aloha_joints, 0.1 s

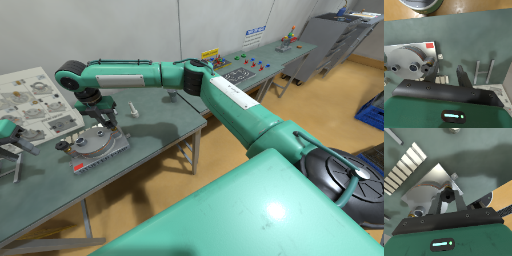R joints 90 3 -85 74 89 -94 -88, 609 99 123, 0 0 -100, -35 -94 0, 32. L joints 92 61 -82 108 -86 99 -140, 549 341 161, 0 0 -100, 11 99 0, 46. Torso joints 581. Base. Camera 123 -34 527, 56 -31 -77, -48 -88 0
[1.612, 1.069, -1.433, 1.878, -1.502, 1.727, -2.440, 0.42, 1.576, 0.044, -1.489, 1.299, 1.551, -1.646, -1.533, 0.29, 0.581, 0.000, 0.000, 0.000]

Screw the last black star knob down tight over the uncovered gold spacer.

[1.613, 1.069, -1.432, 1.878, -1.500, 1.729, -2.440, 0.42, 1.579, 0.044, -1.497, 1.303, 1.547, -1.644, -1.006, 0.20, 0.580, 0.000, 0.000, 0.000]
